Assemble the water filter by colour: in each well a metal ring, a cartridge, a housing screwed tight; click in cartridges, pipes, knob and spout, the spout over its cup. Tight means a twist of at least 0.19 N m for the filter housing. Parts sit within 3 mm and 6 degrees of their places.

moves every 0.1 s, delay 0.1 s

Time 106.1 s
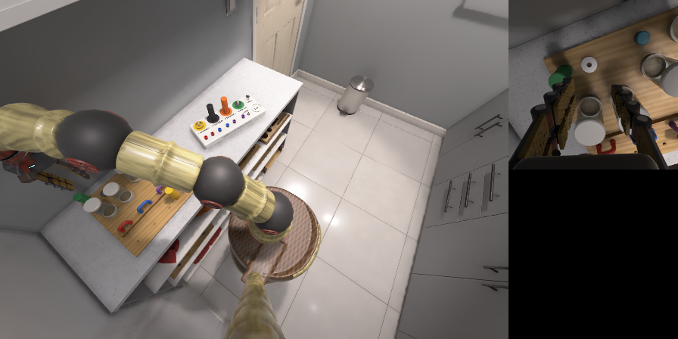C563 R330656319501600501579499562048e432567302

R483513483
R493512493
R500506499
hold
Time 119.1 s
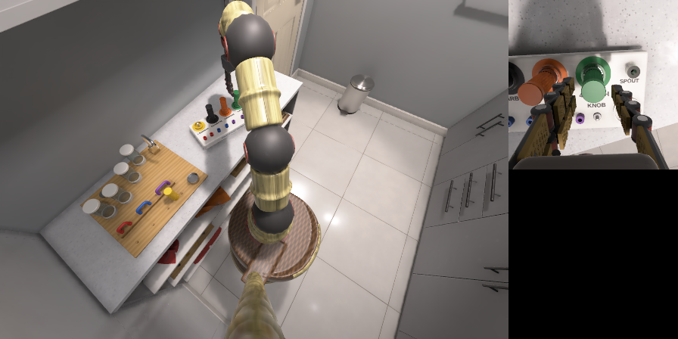C563 R475659454500600501579499561048e499556357

R474478475
R465485467
R459491462
R459494461
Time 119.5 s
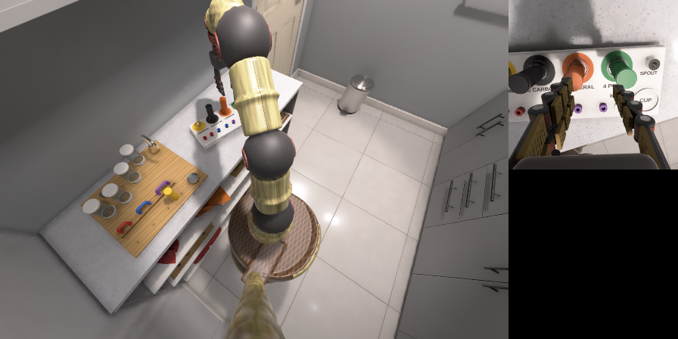C563 R464651444500600501579499561052e496550349

R459495461
R459495461
R459494461
R458494461
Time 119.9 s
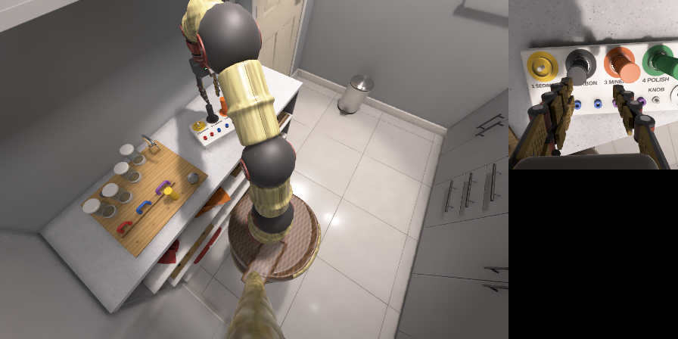C563 R446650428500600502579499561052e491545340

R458494461
R459495461
R459495461499499501500
R459495461
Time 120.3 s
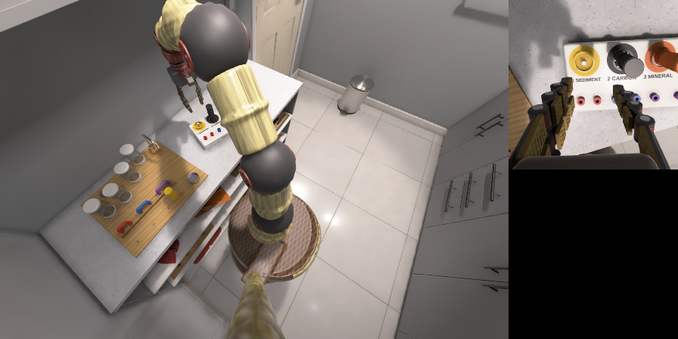C563 R429648413500600502579499561052e486542331

R458495461
R458494461
R459495461
R459495462
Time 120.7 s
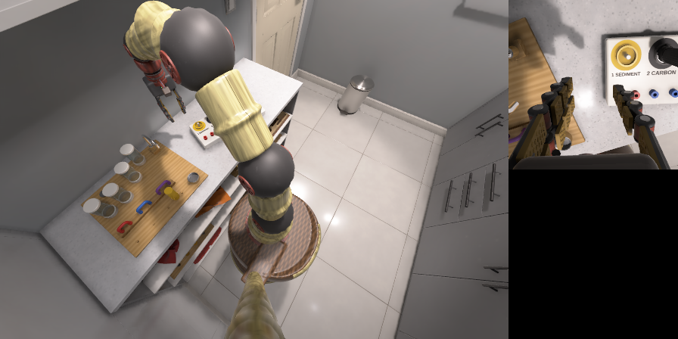C563 R412646397500600501579499562052e481541325

R459495462
R459494462
R459495462
R459495462
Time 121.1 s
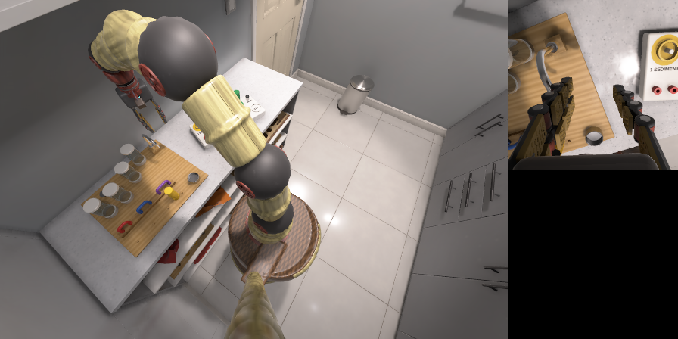C563 R395645381500600501579499562052e475542320

R459497462
R459499462
R460502463
R460504463
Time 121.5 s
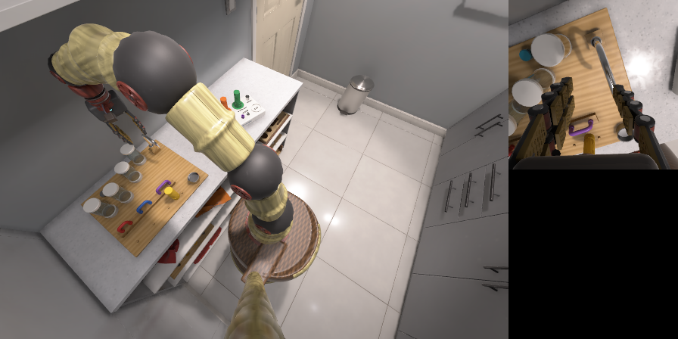C563 R377645365500600501579499562052e467544316

R460506463
R460508463499500501500
R461511464
R462513464
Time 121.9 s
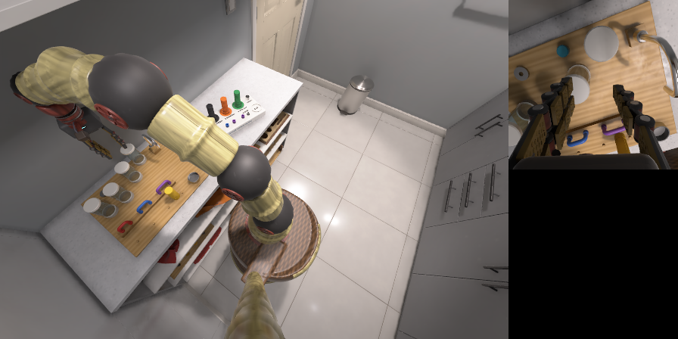C563 R360648349500600501579499562052e456549312

R462516465
R463519465
R465524467
R467528469
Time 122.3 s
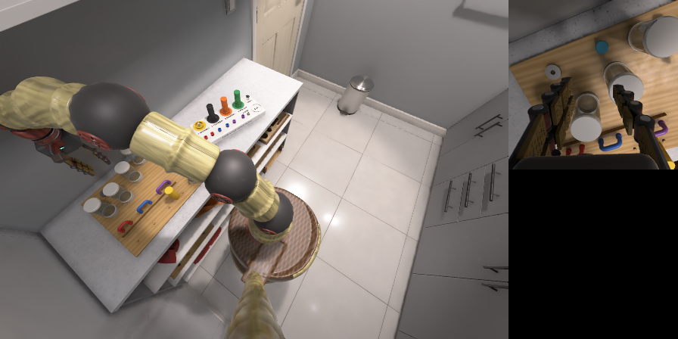C563 R344656335500600500579499562052e444557308

R470534473
R474539476
R481541482
R488537487
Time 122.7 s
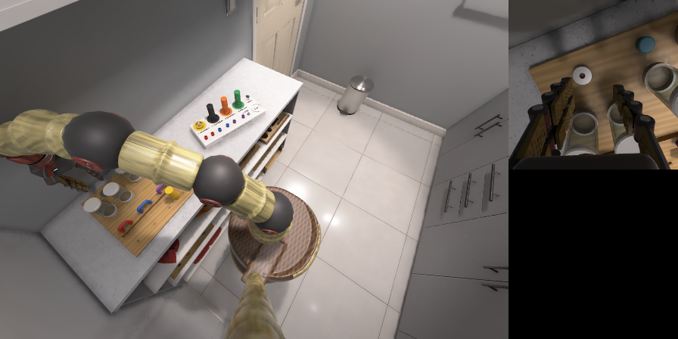C563 R332671323501600500579499562052e433569304

R495527495
R500517499
R502508501
R502502500
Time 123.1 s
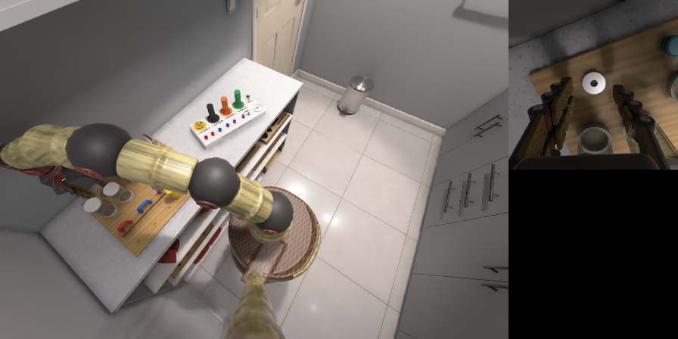C563 R329682321500600500579500562052e428576303

hold
R501498500
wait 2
R502498501
R503498502
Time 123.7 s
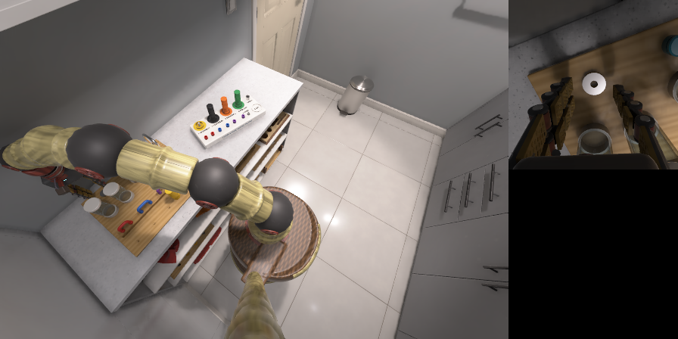C563 R329682321500600500579500562052e428576303

R503498502
hold
hold
R502499500
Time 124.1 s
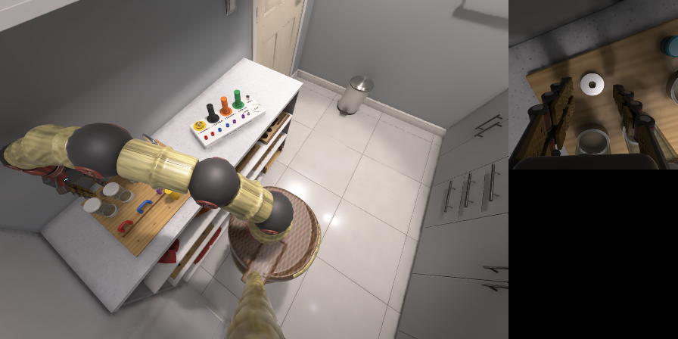C563 R330682321500600500579500562052e428576304

R501502500
R501507500
R501512501
R501514501
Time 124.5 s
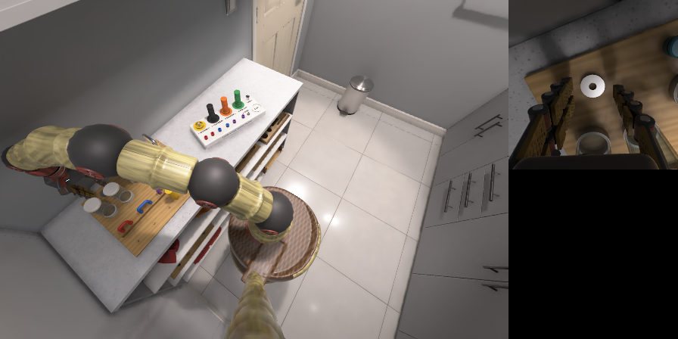C563 R329685321500600500579500562052e427577304

R501511500
R502506500500500500477
R502502500
R502500500
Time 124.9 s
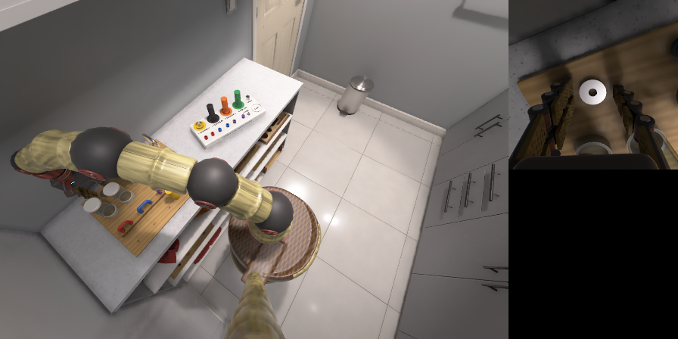C563 R330690321500600500579500562052e426579304

hold
R502499500
hold
hold
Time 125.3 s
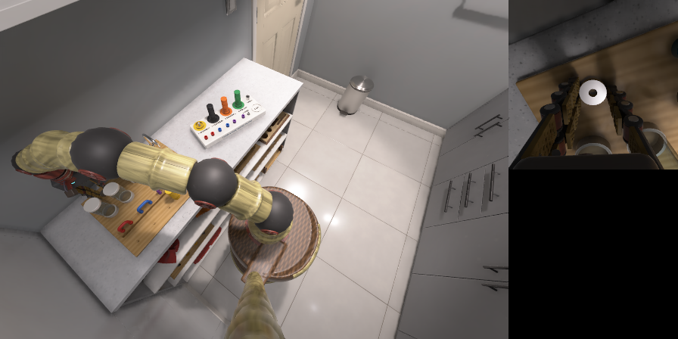C563 R329690321500600500579500562034e426580304

hold
R501498500500500500494
hold
R501497500
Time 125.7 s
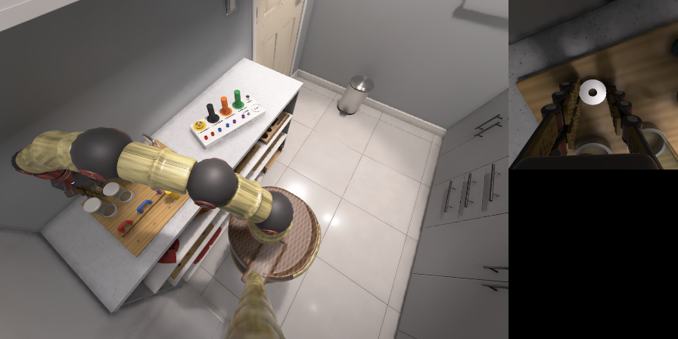C563 R329690321500600500579500562033e426580304

R502492500
R502485500
R502481501
R501483501
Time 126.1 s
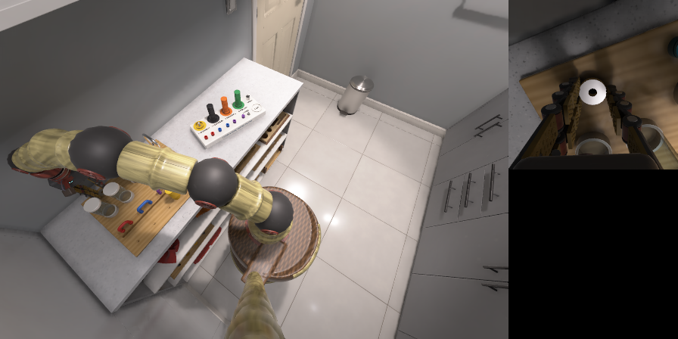C563 R330687321500600500579500562033e426579304

R501489500
hold
hold
hold
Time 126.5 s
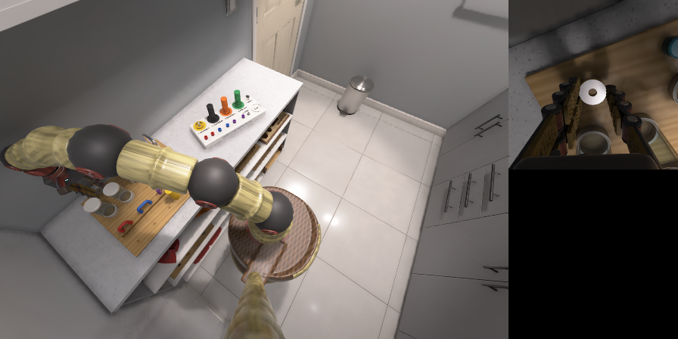C563 R329684321500600500579500562033e427577304

R504491502
R506483505
R512472511
R519465516
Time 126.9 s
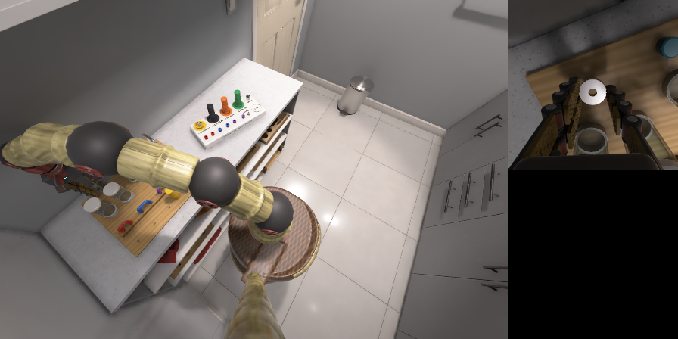C563 R331680323500600500579500562033e429575304

R525459523
R529459526
R532463530
R535468533
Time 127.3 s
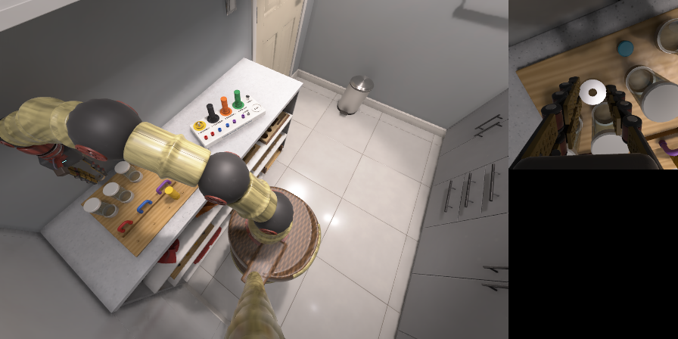C563 R340664332499600500579501562033e437564307

R538474536
R540478537
R541483538
R541485538
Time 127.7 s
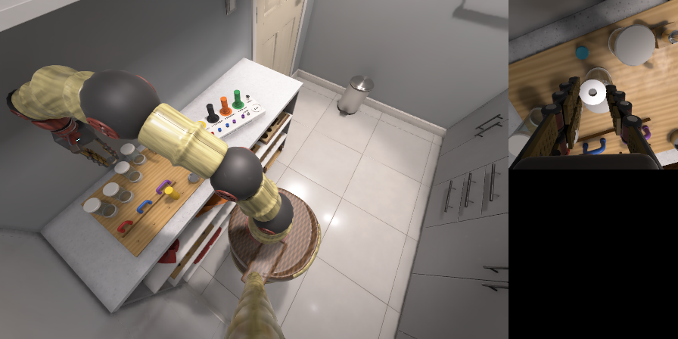C563 R355654347499600500579501562033e449554311

R542487539
R542487539
R542487539
R541487538
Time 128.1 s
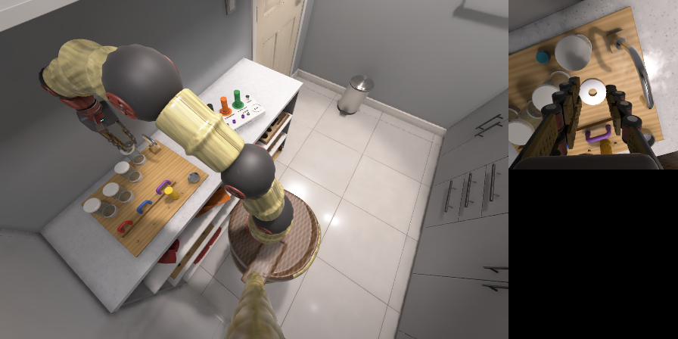C563 R372650363499600500579501562033e460548316

R539488537
R537490535
R531493529
R526499524
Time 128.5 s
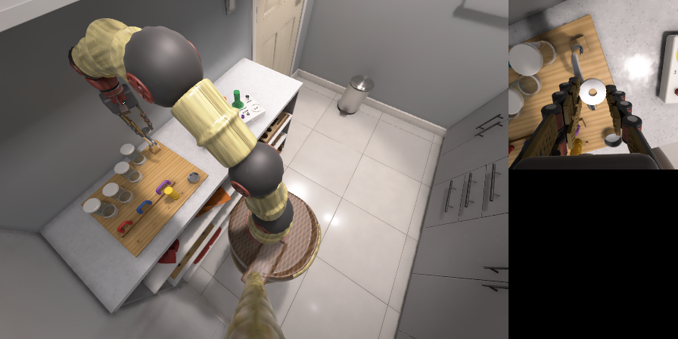C563 R387646378499600500579501562033e469544320

R526507524501500500500
R530515527
R535520532
R537522534
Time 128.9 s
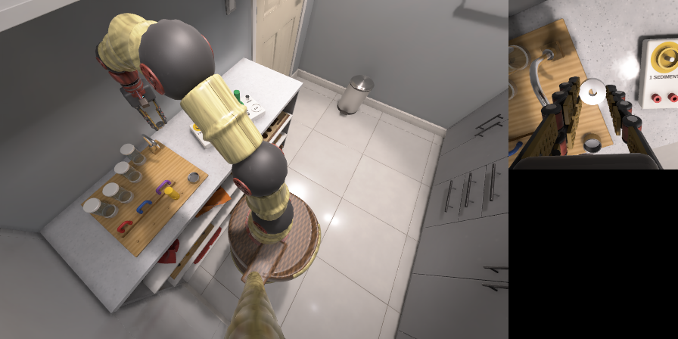C563 R398650389499600500579500562033e473544323

R538524535
R538524535
R538524535
R537524533
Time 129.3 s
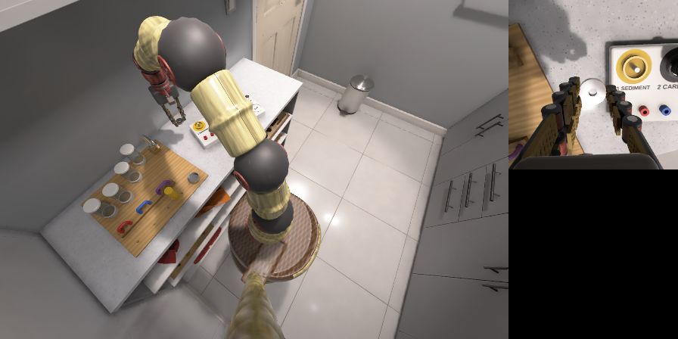C563 R413661404499600500579501562033e476546331

R532525529
R526524523
R515519514
R507514505
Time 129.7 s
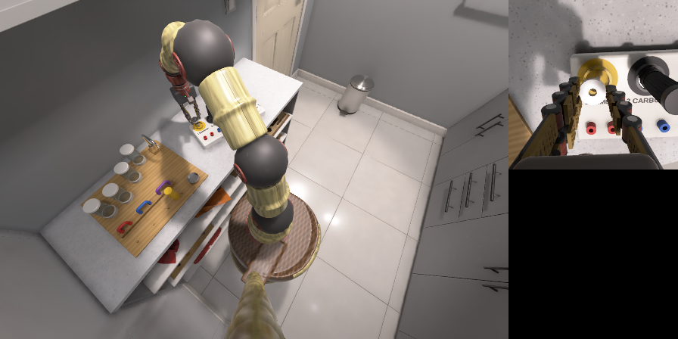C563 R425671415499600500579501562033e479551339

R502507500
hold
hold
hold
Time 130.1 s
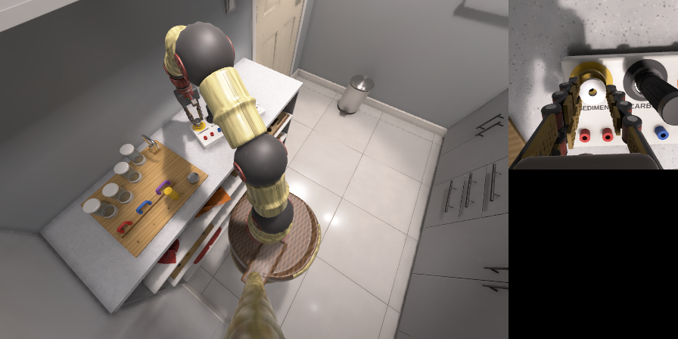C563 R426675416500600501579500562033e479552341

R500498498
R499498497
R498498496
hold
hold
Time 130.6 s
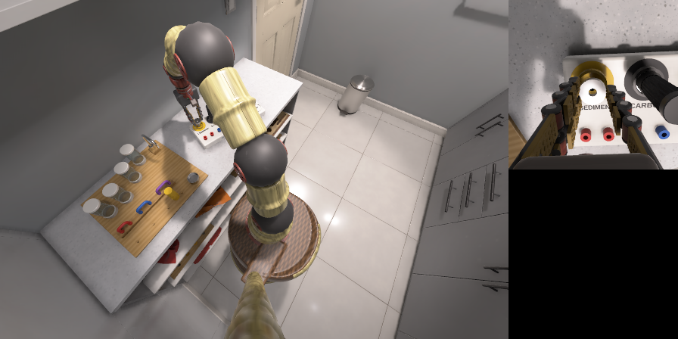C563 R426674415500600501579500562033e479552340

hold
R501501498
R501504498
R501506498
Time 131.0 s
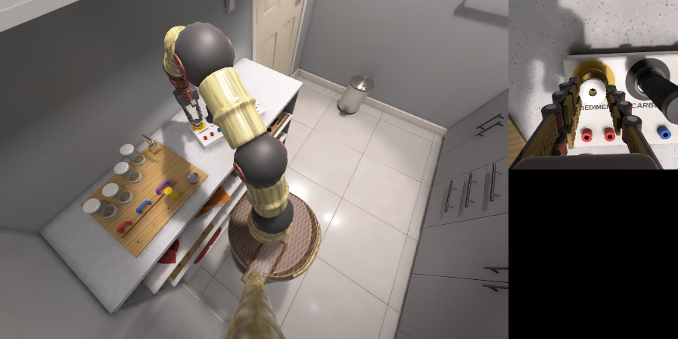C563 R426675415500600501579500562033e478552341

R500504499
R500503499
R500502499
R501501499
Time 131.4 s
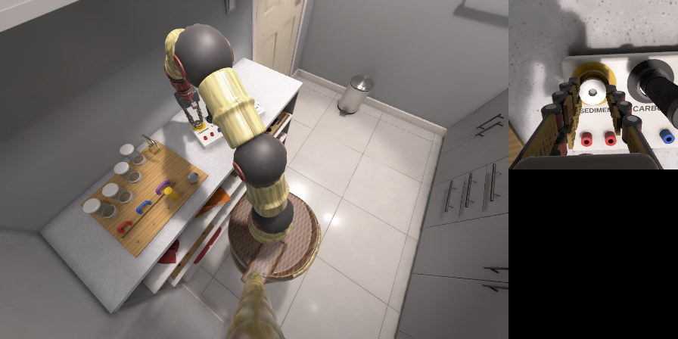C563 R426678415500600501579500562033e478553341

hold
hold
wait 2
R500500498
R500502499500500500515
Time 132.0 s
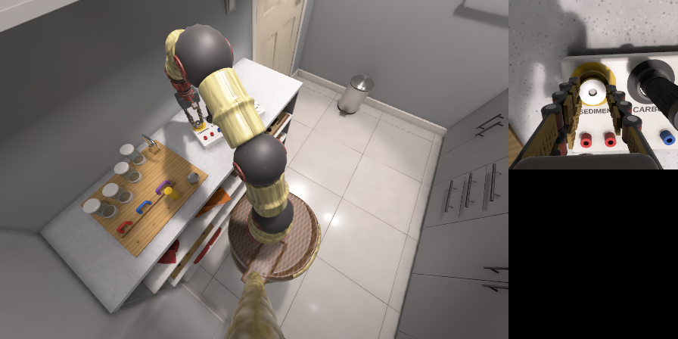C563 R426678415500600501579500562033e478554342

R500503499
R500502499
hold
hold
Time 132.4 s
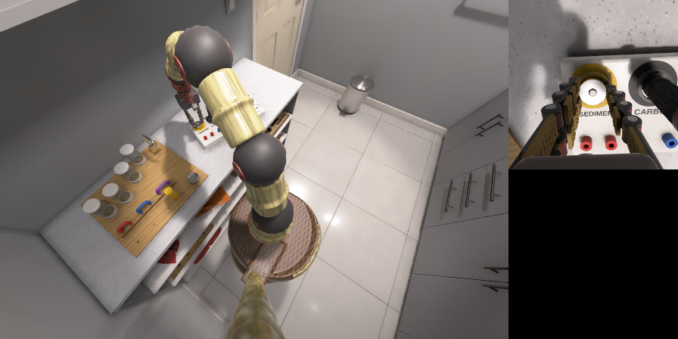C563 R426680415500600500579500562033e477554342

hold
hold
hold
hold
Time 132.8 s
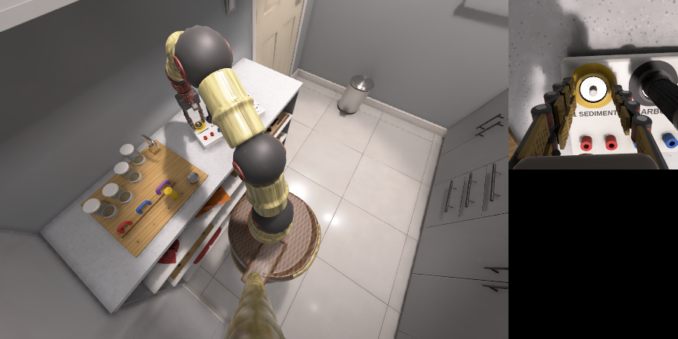C563 R426680415500600500579500562048e477554342

hold
hold
R501498499
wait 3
R500492499
R500485496500500500503
R498480485
R497481470
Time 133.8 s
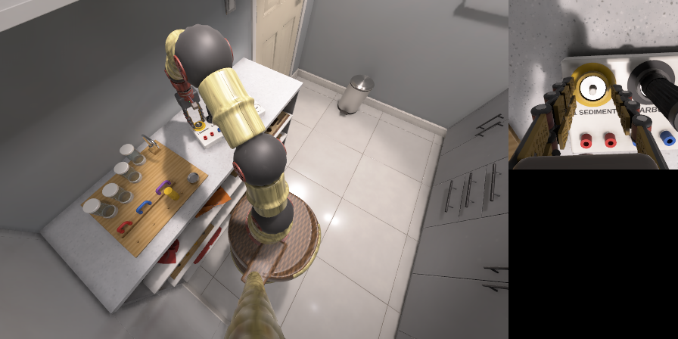C563 R426677415500600500579500562048e478553341

R494483456
R493486447
R492489443
R492490443
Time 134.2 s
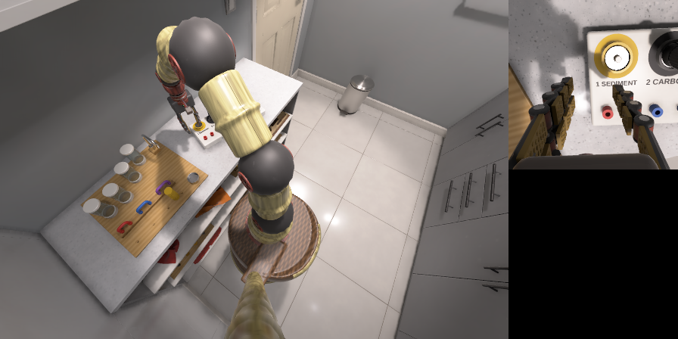C563 R423671399499600501579500562051e481546330

R491490443
R492490443
R492490443
R492490443
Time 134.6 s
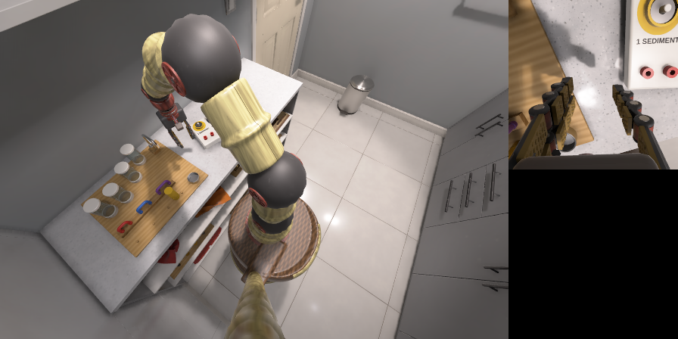C563 R420667376500600501579499562051e484540316

R492490443
R493490443
R493490444
R492490444
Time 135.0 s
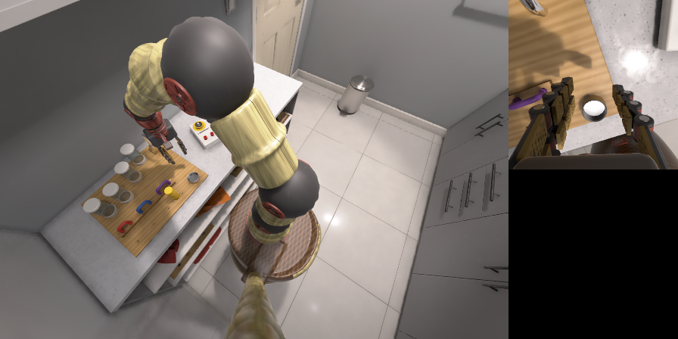C563 R417664353500600502579499562051e489535304

R492490444
R492491445
R494495451
R495500460
